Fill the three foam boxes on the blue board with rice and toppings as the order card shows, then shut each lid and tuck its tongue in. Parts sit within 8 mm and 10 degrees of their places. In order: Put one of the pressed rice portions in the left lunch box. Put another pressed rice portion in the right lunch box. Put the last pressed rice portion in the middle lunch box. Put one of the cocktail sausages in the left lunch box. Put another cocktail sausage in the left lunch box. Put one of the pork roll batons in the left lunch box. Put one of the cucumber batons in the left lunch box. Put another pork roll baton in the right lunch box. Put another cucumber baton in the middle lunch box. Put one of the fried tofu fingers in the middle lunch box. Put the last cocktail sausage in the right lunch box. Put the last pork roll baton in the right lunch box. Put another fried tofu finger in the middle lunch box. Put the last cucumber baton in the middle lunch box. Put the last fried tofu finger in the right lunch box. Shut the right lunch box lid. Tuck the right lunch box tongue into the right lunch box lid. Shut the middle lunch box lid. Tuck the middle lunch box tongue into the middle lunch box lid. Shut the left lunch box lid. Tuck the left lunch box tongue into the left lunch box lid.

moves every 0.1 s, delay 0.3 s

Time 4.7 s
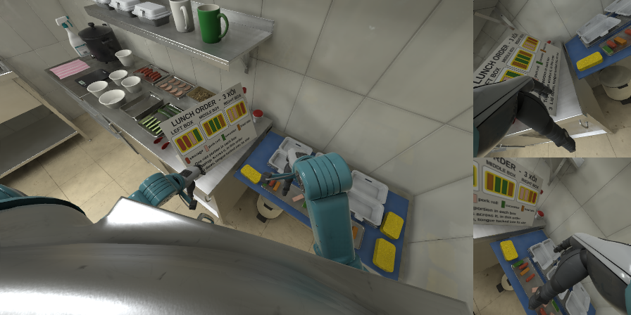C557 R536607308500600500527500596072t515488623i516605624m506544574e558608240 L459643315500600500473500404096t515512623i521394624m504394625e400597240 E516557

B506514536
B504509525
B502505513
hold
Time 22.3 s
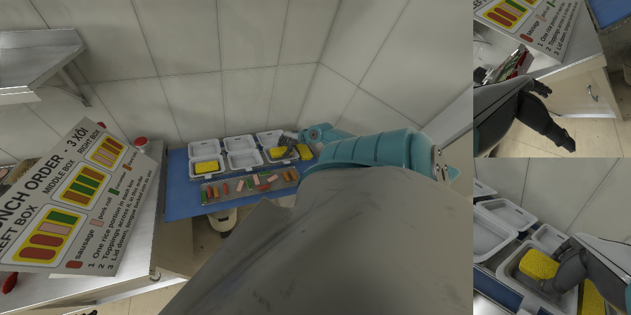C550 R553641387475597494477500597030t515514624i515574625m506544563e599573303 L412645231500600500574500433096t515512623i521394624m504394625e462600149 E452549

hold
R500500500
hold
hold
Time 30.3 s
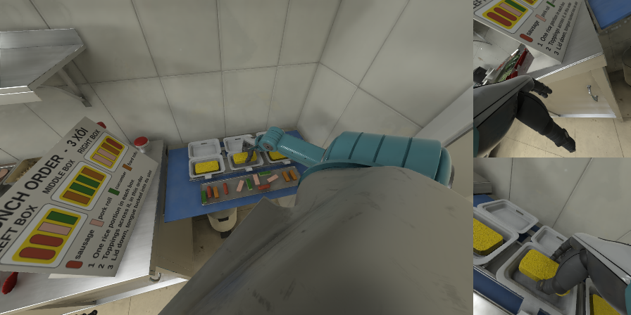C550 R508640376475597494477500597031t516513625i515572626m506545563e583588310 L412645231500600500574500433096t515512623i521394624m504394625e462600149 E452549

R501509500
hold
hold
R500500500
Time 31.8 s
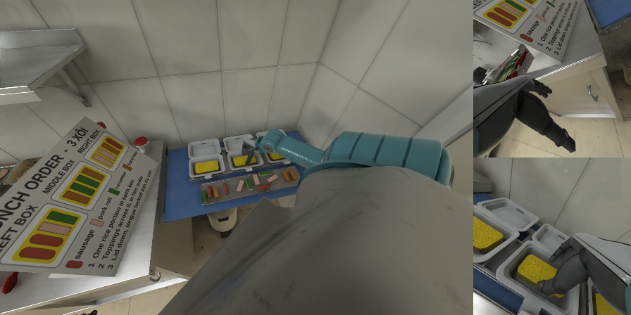C550 R508639376475597495477499597033t515511625i515574625m506545563e583588310 L412645231500600500574500433096t515512623i521394624m504394625e462600149 E452549

R516498471499460500500t500501500m500500505
R515501472499461501500
R515502474499462500500e505485503
R515502473500461500500m500500501e501507494
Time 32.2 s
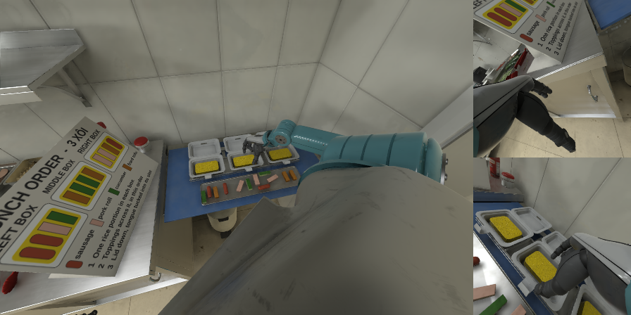C550 R512632368480597486444500583043t515506625i515585625m506543570e594571314 L412645231500600500574500433096t515512623i521394624m504394625e462600149 E452549

R516502469499457501500
R517503467499455501500
R517507468499456501500
R514513473499464500500
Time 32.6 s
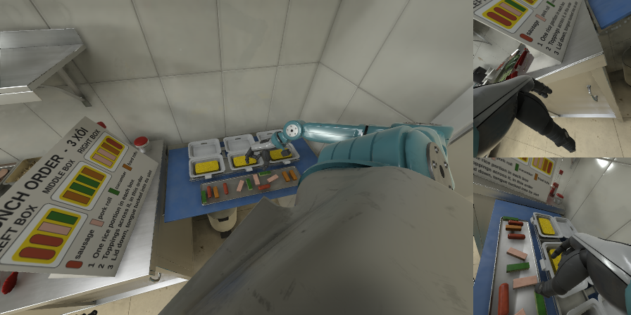C550 R519633356491597477409501541041t515508625i515585625m506543574e598561316 L412645231500600500574500433096t515512623i521394624m504394625e462600149 E452549

R509520483499478500500
R504521493500490500500e493503508
R501513498e495503505
hold
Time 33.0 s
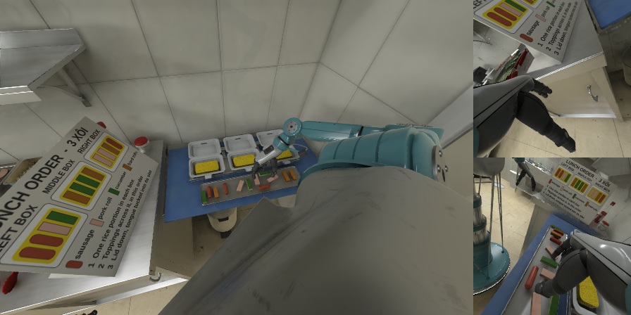C550 R526635343504597475401500483041t515508625i515585625m506543574e596563319 L412645231500600500574500433096t515512623i521394624m504394625e462600149 E452549

R500501500
hold
hold
hold
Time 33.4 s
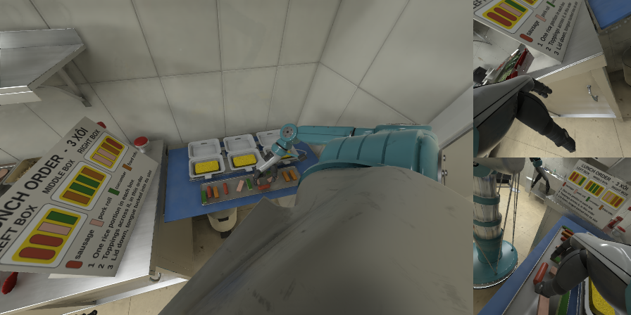C550 R527641341507597475403500474041t515508625i515585625m506543574e594564321 L412645231500600500574500433096t515512623i521394624m504394625e462600149 E452549

R501501498
R501502497
R500505497
R500508498
R500511499
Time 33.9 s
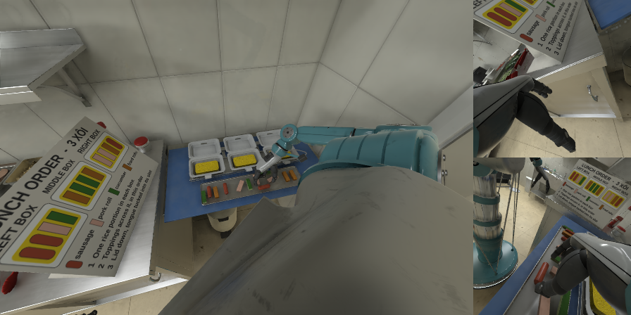C550 R527642341507597475403500475041t515508625i515585625m506543574e594564320 L412645231500600500574500433096t515512623i521394624m504394625e462600149 E452549

R500513499t500501500i500497500
R500511500t500503500i500495500
R500508500
R500504500500499500500t500503500i500495500
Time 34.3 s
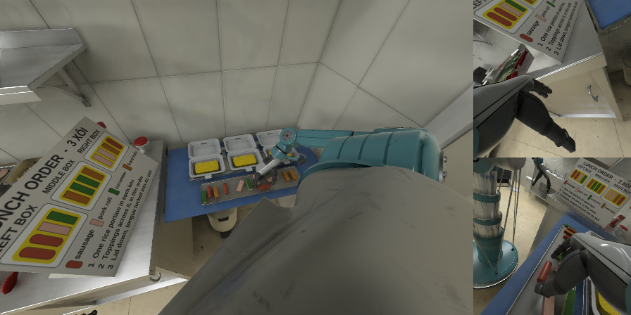C550 R527645340506597475403500475041t515508625i515585625m506543574e593566320 L412645231500600500574500433096t515512623i521394624m504394625e462600149 E452549

Rt500503500i500495500
Rt500503500i500495500
Rt500503500i500499500
Ri501497500
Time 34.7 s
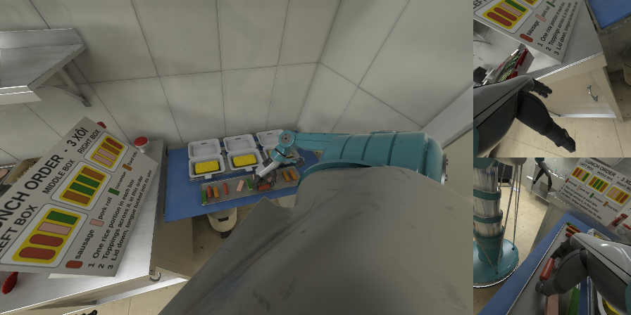C550 R527648340507597475403500474036t515511625i515580625m506543574e592569320 L412645231500600500574500433096t515512623i521394624m504394625e462600149 E452549

Rt500506499i501493499m500500498
Rt500510499i501489499m500500497
Rm500500497
Rt501511499i501488498m500500497
Rt501512499m500500497
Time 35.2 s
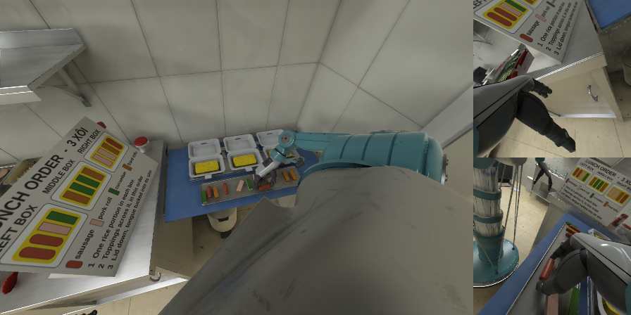C550 R527648340507597475403500474033t515512625i515578626m506543574e592569320 L412645231500600500574500433096t515512623i521394624m504394625e462600149 E452549

R500495500t501510499i501490498m500500497
R500483500i501492499m500500497
R498472501500501500500t501509499m500500497
R494465502500504500500i500493499m500500497
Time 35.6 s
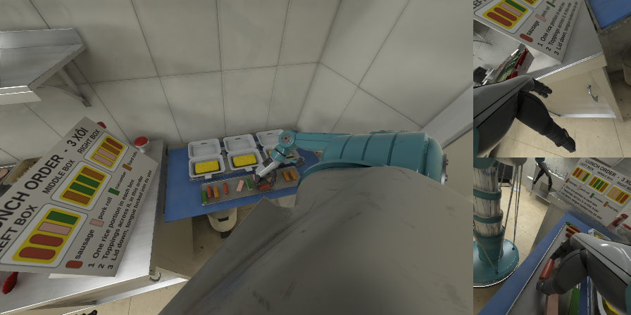C550 R527648340507597475403500474032t515513624i515575625m506543569e592569320 L412645231500600500574500433096t515512623i521394624m504394625e462600149 E452549

R483467505499511500500t500508499m500500497
R466478511499522499500m500501498e498489509
R453491516500530499500e491491517
R449498518500533500500m500501499e486489523
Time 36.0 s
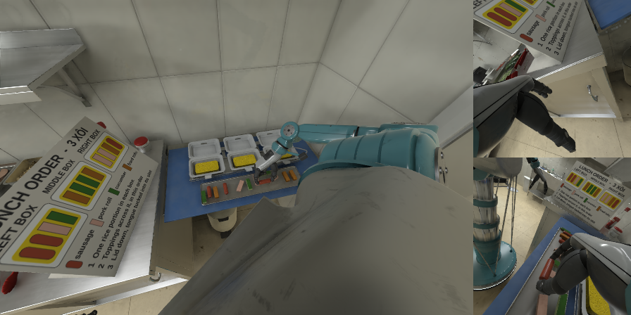C550 R526636341506597475402500478032t516513624i515576625m506543566e595563320 L412645231500600500574500433096t515512623i521394624m504394625e462600149 E452549

R450500517500533501500e482494523
R452500516501532501500t501507500e482518510
R451500515501531501500e480546495
R448500516501533501500m500500501e470566486
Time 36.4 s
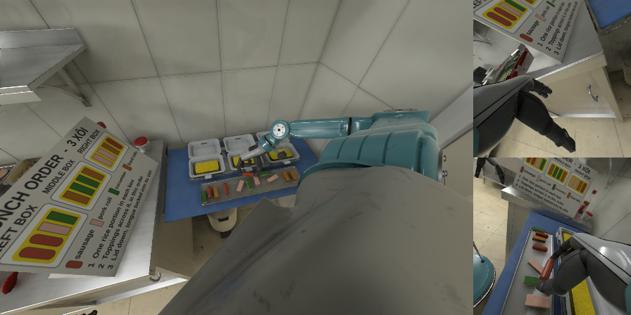C550 R507632347496596474402502519032t515513624i515576625m506544564e592558326 L412645231500600500574500433096t515512623i521394624m504394625e462600149 E452549

R443500518501536500500i501493499
R440501520501538500500
R439500520501539500500
R443501517501537500500
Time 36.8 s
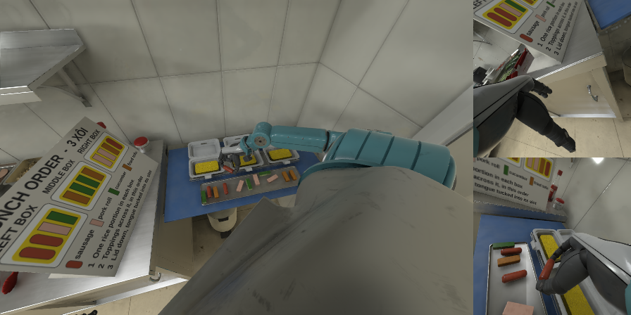C550 R486632354485596478420501561033t516512624i515576625m506545564e583573327 L412645231500600500574500433096t515512623i521394624m504394625e462600149 E452549

R448503515502533500500
R461509510502524500500
R478518504501513499500
R492523501
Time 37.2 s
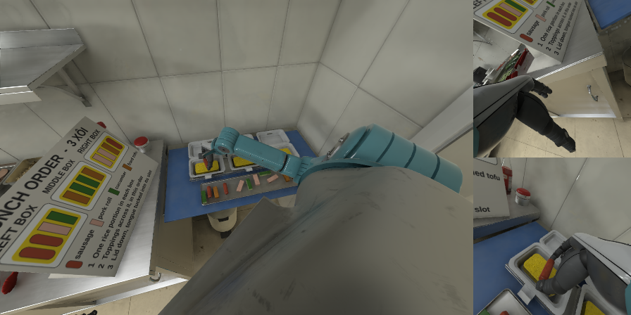C550 R462633362476596489462501592033t516512625i515576625m506545564e555597321 L412645231500600500574500433096t515512623i521394624m504394625e462600149 E452549

R498520500501501500500
R500514500t500504500i501497500
R500508499t501500500i500499500
Rt500499500i500501500
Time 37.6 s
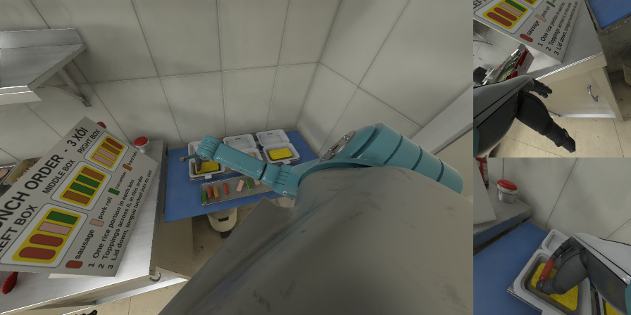C550 R454640364475597494478501598033t516512625i515576625m506545564e539602316 L412645231500600500574500433096t515512623i521394624m504394625e462600149 E452549

R500501500t500498500i500502500
Rt500498500i500502500
Rt500497500i500503500
Rt500496500i500506500m500499504
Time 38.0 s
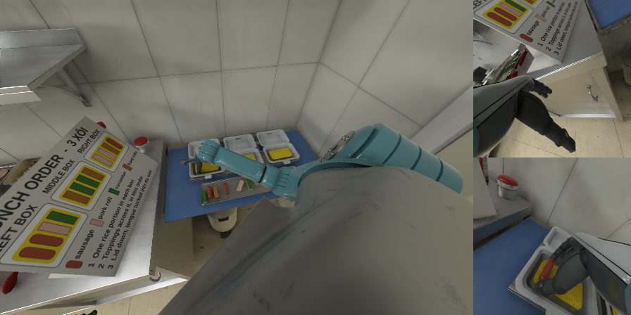C550 R454642364475597495478500598036t516511625i515577625m506545564e539603315 L412645231500600500574500433096t515512623i521394624m504394625e462600149 E452549

Rt499498500m500500506
Rt499501500m500499507
Rm500500506
R500492500i500503500
R501481499t500500499i500504500
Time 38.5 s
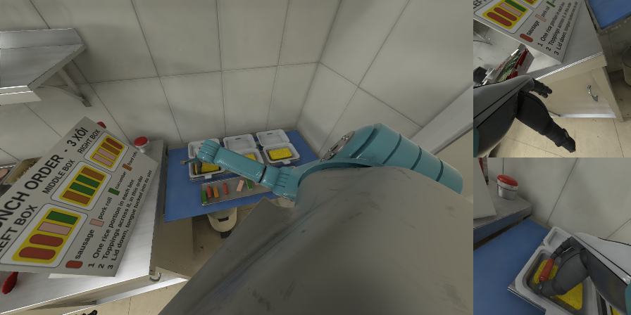C550 R454642364475597494478500598041t516507625i515582625m506544569e539603315 L412645231500600500574500433096t515512623i521394624m504394625e462600149 E452549

R507474494500500498500t500499500i500502500m500500501
R516475486500500496500t500499500
R529483475501500493500e522499498
R539494466502500491500e531500492
